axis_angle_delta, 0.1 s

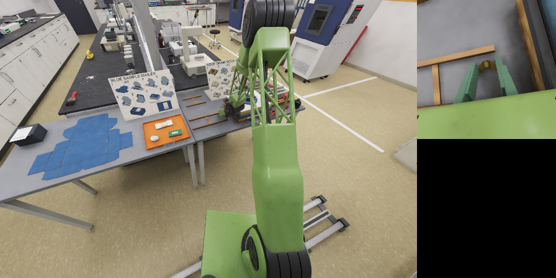R 893 181 7, 58 32 -75, 49 -87 0, 35. Base. Head 5 49. Camera 18 202 704, 66 6 -75, 9 -100 0

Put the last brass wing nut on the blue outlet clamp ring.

position: 0.0 0.0 1.6; rotation: -0.14 0.99 -0.05 0.2; gripper: 2.9
